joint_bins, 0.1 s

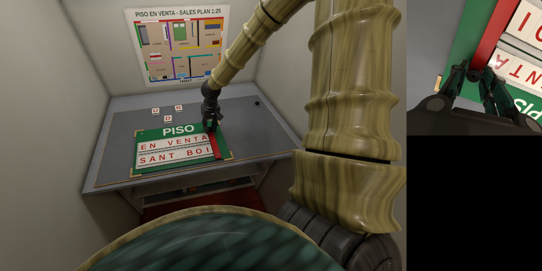R joints 139 26 7 117 -51 -32 41, 644 -315 53, 0 -1 -100, 11 99 -1, 33. Torso joints 633. Head -25 48. Camera 122 -33 649, 61 -28 -74, -42 -91 0

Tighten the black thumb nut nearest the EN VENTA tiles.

126 136 135 128 115 120 93 75 128 128 128
